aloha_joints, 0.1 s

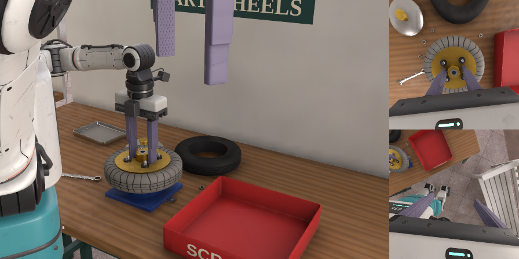R joints -2 138 47 93 148 -115 40, 280 -277 492, 0 0 -100, 0 -100 0, 128. L joints 75 55 -72 118 85 -99 94, 397 234 110, 0 0 -100, 53 -85 0, 50. Torso joints 361. Base. Camera 53 -747 620, 41 82 -39, 90 -44 1
[1.310, 0.965, -1.250, 2.068, 1.487, -1.731, 1.636, 0.39, -0.029, 2.410, 0.821, 1.621, 2.586, -2.016, 0.696, 1.00, 0.361, 0.000, 0.000, 0.000]

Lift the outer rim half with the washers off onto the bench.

[1.309, 0.965, -1.250, 2.068, 1.486, -1.731, 1.633, 0.08, -0.030, 2.411, 0.821, 1.620, 2.586, -2.015, 0.696, 1.00, 0.361, 0.000, 0.000, 0.000]
